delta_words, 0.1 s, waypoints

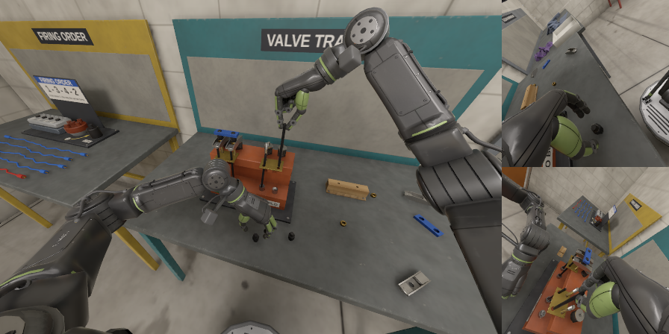R 88 198 414, -9 100 3, -92 -9 38, 0, tips 16 35 124, 18 52 126, 7 45 63, -10 43 56, -22 42 51. L 14 474 265, -1 100 0, -97 -1 22, 47, tips 15 -16 125, 23 -78 126, 7 -78 125, -10 -40 66, -22 -39 59. Base. Camera 533, 0 64 77, 100 0 0

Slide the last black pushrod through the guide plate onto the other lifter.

R left 1 down 2 tipaway 0t502511497i501489495m500500501r500500500l501499501 L left 1 tipaway 0 close 1t500501500i500500500m500501501r500500500l500500501 B500500500
